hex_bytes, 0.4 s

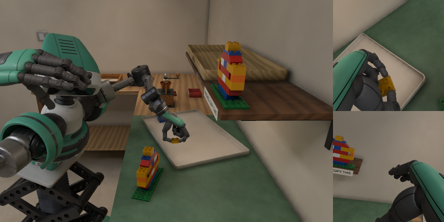R -193 157 471, 65 70 30, 76 -59 -27, 96, tips 15 -12 123, 21 106 124, 4 106 125, -13 107 122, -28 104 102. L 41 533 929, -1 99 -17, -100 0 5, 16, tips 18 -25 107, 17 -67 108, 6 -45 62, -10 -42 56, -22 -42 51. Base. Camera 621, 0 39 92, 100 -1 0

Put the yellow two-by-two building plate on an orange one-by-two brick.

800800800800800800000800800800800800800800800800800800800800800800B58AF98257B27F59F3FD5800800800800800800800800800800800800800800800800800800
